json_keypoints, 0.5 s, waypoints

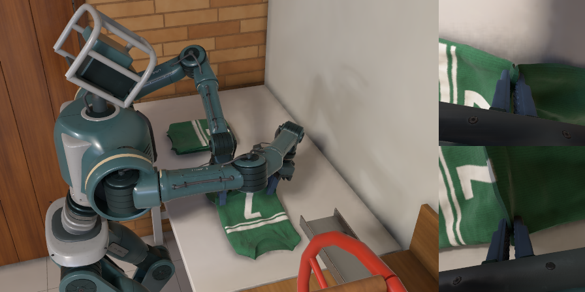R 506 -49 855, -30 -1 -95, -2 100 0, 8. L 348 -52 854, 0 1 -100, -2 100 1, 7. Base. Camera -5 -1207 1863, 24 80 -56, 96 -29 -1
{"right": {"points": [542.3, -48.0, 969.7, 506.4, -63.4, 855.4, 505.7, -35.1, 855.3]}, "left": {"points": [347.8, -53.3, 974.2, 347.4, -38.5, 854.3, 347.9, -65.3, 854.0]}, "base": [0.0, 0.0, 0.000]}

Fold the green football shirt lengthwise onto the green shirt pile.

{"right": {"points": [541.0, -47.9, 1028.8, 505.0, -63.2, 914.5, 504.4, -35.4, 914.4]}, "left": {"points": [347.4, -53.3, 1033.0, 347.1, -39.8, 913.1, 347.5, -64.0, 912.8]}, "base": [-0.1, 0.0, 0.000]}
